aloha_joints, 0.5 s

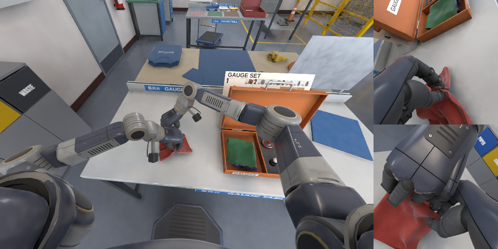R joints 2 76 -86 58 111 -70 -69, 459 113 75, -1 0 -100, -46 89 0, 1, tips 17 34 124, 25 50 125, 4 50 125, -10 43 56, -22 42 51. L joints 59 64 -98 119 63 -59 -7, 384 84 75, 7 3 -100, -42 91 0, 0, tips 15 -39 125, 25 -54 125, 8 -53 126, -10 -43 56, -22 -42 51. Torso joints 553. Base. Head 5 52. Camera 108 8 607, 61 5 -79, 9 -100 0
[1.036, 1.117, -1.709, 2.078, 1.100, -1.025, -0.114, 0.00, 0.015, -0.039, 0.125, 0.025, -0.054, 0.125, 0.008, -0.053, 0.126, -0.010, -0.043, 0.056, -0.022, -0.042, 0.051, 0.034, 1.329, -1.500, 1.006, 1.930, -1.228, -1.208, 0.01, 0.017, 0.034, 0.124, 0.025, 0.050, 0.125, 0.004, 0.050, 0.125, -0.010, 0.043, 0.056, -0.022, 0.042, 0.051, 0.553, 0.000, 0.000, 0.000, 0.088, 0.908]

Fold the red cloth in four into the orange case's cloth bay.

[1.023, 1.132, -1.680, 2.084, 1.121, -1.044, -0.104, 0.00, 0.017, -0.066, 0.114, 0.022, -0.043, 0.121, 0.005, -0.040, 0.119, -0.010, -0.043, 0.056, -0.021, -0.041, 0.051, 0.039, 1.342, -1.489, 1.013, 1.932, -1.243, -1.198, 0.00, 0.018, 0.057, 0.115, 0.021, 0.039, 0.120, 0.005, 0.040, 0.119, -0.011, 0.043, 0.056, -0.021, 0.042, 0.051, 0.553, 0.000, 0.000, 0.000, 0.088, 0.908]
